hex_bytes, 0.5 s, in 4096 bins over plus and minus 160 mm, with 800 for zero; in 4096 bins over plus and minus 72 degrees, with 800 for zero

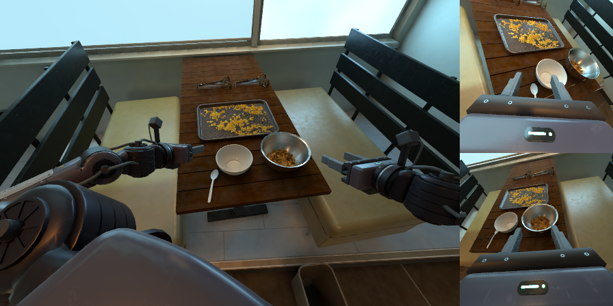R 284 384 331, -25 49 84, 97 10 24, 60. L -127 460 442, 41 55 72, 91 -25 -33, 60. Camera 1555, 0 74 67, 100 0 0

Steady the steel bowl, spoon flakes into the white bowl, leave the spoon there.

753944B3076B7D586D8694EC8AB8D189E8537F09EE
